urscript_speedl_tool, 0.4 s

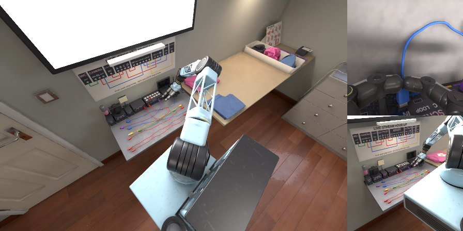R -12 970 941, -33 93 -15, -73 -36 -58, 0, tips 0 -15 157, 30 123 158, 0 6 160, -30 114 166. Base. Camera 994, 0 81 59, 100 0 0

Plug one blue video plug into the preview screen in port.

speedl(in_tool([-0.015, 0.002, -0.004, 0.00, 0.01, -0.01]), a=5)
rq_move(255)
set_thumb([0.000, 0.000, 0.000])
set_index([0.000, 0.000, 0.000])
set_middle([0.000, 0.000, 0.000])
set_ring([0.000, 0.000, 0.000])
set_base([0.000, 0.000, 0.000])
